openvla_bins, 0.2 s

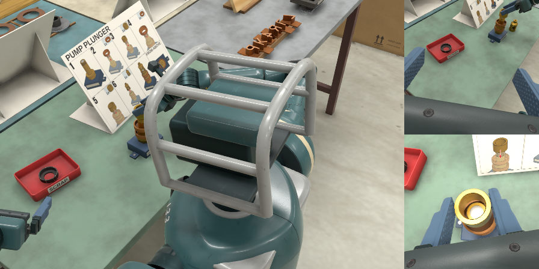R -184 -82 1346, -70 30 65, 36 -64 68, 42. L -349 121 830, 0 -33 94, 99 14 5, 110. Base. Camera 1027, -1 -73 -69

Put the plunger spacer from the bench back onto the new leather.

128 133 134 128 129 129 75 128 128 128 128 128 128 255 128 128 128
